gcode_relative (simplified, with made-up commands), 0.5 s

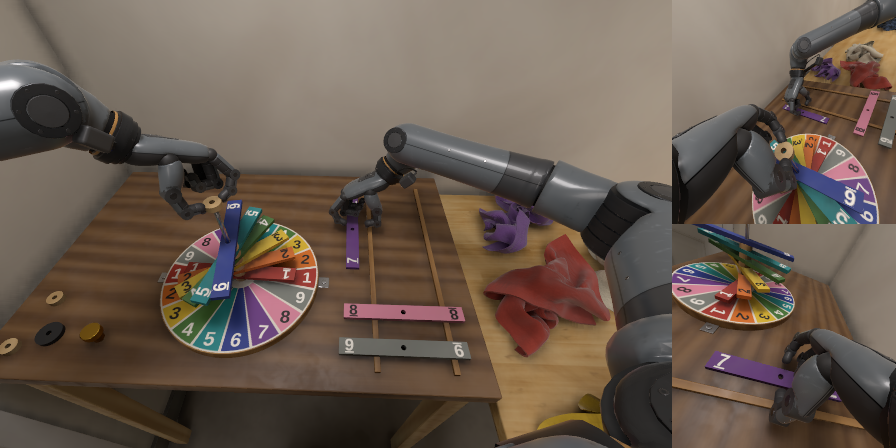R 583 -168 19, -26 9 -96, 45 89 -4, 23, tips 17 19 108, 26 74 109, 6 44 75, -13 41 67. L 501 95 208, -25 -17 -95, -67 74 4, 11, tips 18 -27 108, 26 -65 108, 6 -45 66, -13 -42 59. Base. Camera 128 -18 525, 67 -15 -72, -22 -98 0

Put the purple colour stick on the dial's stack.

T1 G91 G1 X0.0 Y0.0 Z0.0 A0.0 B0.0 C0.0 S23.3
T2 G91 G1 X-0.7 Y-0.5 Z-8.5 A0.0 B0.0 C0.0 S0.0
T2 M100 (thumb) -0.5 -0.9 -0.1
